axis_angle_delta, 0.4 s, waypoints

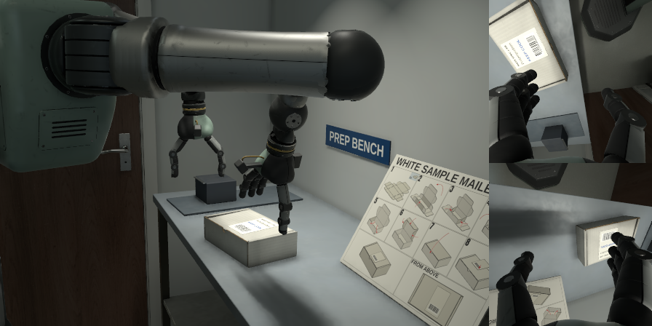R 472 -148 1055, 7 34 -94, 15 93 35, 121, tips 0 -70 145, 23 70 147, 0 69 147, -23 70 147. L 480 131 1090, 3 -3 -100, -82 57 -4, 103, tips 0 61 145, 23 -60 147, 0 -60 147, -23 -60 147. Base. Camera -262 -962 1391, 62 76 -21, 77 -64 0

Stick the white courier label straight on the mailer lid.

right position: 0.1 -0.2 -0.1; rotation: 0.03 0.87 0.49 0.2; gripper: 12.6; thumb: 0.0 -0.5 0.0; index: 0.0 0.4 0.0; middle: 0.0 0.5 0.0; ring: 0.0 0.4 0.0
left position: 0.1 -0.2 -0.1; rotation: 0.51 0.65 0.56 0.4; gripper: 12.6; thumb: 0.0 1.5 0.0; index: 0.0 -1.4 0.0; middle: 0.0 -1.3 0.0; ring: 0.0 -1.4 0.0
base: 0.0 0.0 0.0
